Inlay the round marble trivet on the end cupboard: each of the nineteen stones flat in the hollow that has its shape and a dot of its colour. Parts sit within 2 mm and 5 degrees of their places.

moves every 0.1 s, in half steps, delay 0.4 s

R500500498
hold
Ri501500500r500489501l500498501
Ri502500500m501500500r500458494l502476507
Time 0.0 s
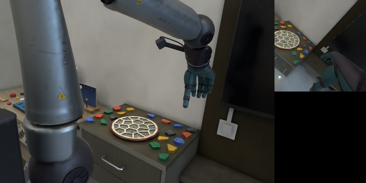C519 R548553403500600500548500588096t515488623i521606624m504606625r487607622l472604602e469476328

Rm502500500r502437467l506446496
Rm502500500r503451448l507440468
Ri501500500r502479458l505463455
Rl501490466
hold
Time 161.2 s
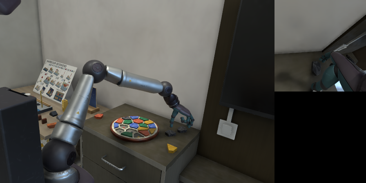C519 R567625497500600500599500515081t515498624i524595626m507594626r490540566l479539559e460551461

R515498517500504500500t500507500i500495500m500495500
R529498533500512500500t500512500i500489500m500489500
R535500534500526500500t500502501i500501500m500499500
R527502519500538500500t501507500i500498500m500497499r500500499l500500499
R507504495500534500500t500503500i500497500m500496500r500500501l500499500
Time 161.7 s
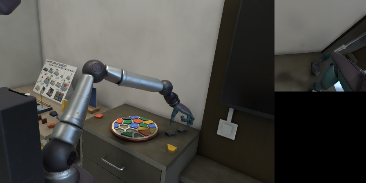C519 R567624497500600500599500515081t515499624i524594626m507594626r490540566l479539559e459551460

R491506478500524498500t500501500i500497500m500495500r500500501
R486504475t500501500i500497500l500500501
Ri500501500
R495500493500502500500t501508499i500498499m500497499r500500498l501501499
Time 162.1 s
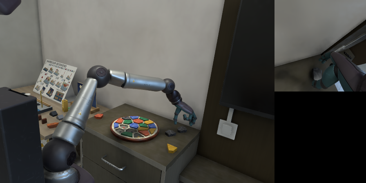C519 R572624502500600500600500501066t515508625i524589626m507588625r490540565l479539559e463558466

Rt500500499i500500499m500498500r499500500l501500500
R500500498t500506500i500496500m500496500r500500499l500500499
Rt500497500i500498500m500501500r500500501l500500501
R500506498i500499500m500502500
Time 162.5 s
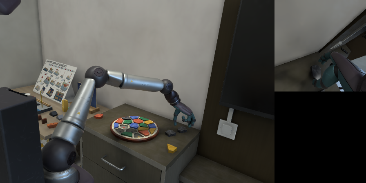C519 R570625499500600500600500493060t515510625i524586626m507584625r490540566l478539560e460559468

R500522498
R500532498
R500530498
R500520498
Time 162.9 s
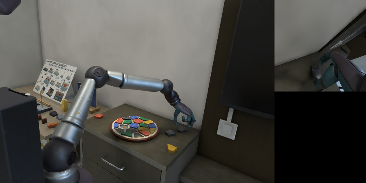C519 R570625499500600500600500493055t515513624i523583625m507582625r490540566l479539559e460559468

hold
hold
hold
hold
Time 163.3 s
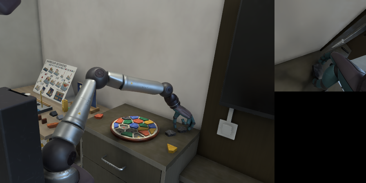C519 R571630499500600500600500493058t515510624i524584625m507583625r490540566l479539560e461560469

Rt500506500i500494500m500494500
Ri500489500m500490500
Ri500495500m500495500
Rt500504500i500495500m500501500
Rt500503500i500499500m500499500l500500499
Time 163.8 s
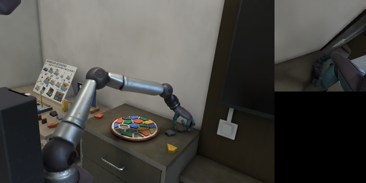C519 R571631499500600500600500493058t515510624i524583625m507583625r490540566l479539560e461560469

Rt500508499i500497500m500495499r500500498l500500498
Rt500513498i499494499m500492498r500500497l501500497
Rt501513498r500500497
Rt501514498i499492499m499491498r500500497l501500497
R498486498r500500497
R500474500500498500500r500500497l500500498e498498500
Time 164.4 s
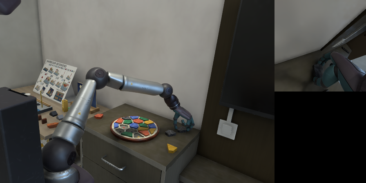C519 R571631499500600500600500493045t515516624i524575625m507577625r490540566l479539559e461561469

R500456512500488500500t501515498i500493499r500500497l500500498
R498446524502474498500
R483448530502454498500m500493499r500501497l500501498
R466458525505434497500
